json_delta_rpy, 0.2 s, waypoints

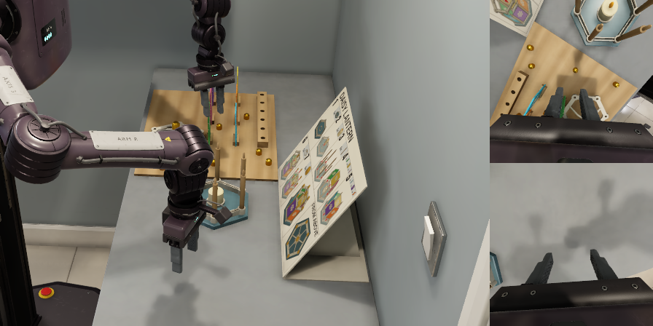R 481 -231 95, -1 0 -100, -19 -98 0, 64. L 433 258 165, 9 -6 -99, -80 -59 -4, 28. Base. Camera 768 -1345 1123, -13 82 -57, 98 18 4

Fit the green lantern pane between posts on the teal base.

{"right": {"position": {"x": 0.2, "y": -0.3, "z": -0.2}}, "left": {"position": {"x": -15.8, "y": 51.9, "z": -4.1}, "rotation": {"roll": 2.6, "pitch": 2.9, "yaw": -16.0}}, "base": {"forward": 0.2, "left": -0.2, "turn_left": 0.0}}
